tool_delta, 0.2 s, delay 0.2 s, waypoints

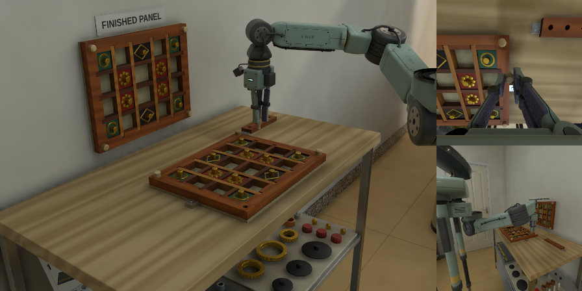R 107 450 1326, 0 100 1, 61 -1 79, 16. Base. Camera 548, -1 38 93, 100 3 0

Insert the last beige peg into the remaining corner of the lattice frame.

R450410499501499500484 B500500500
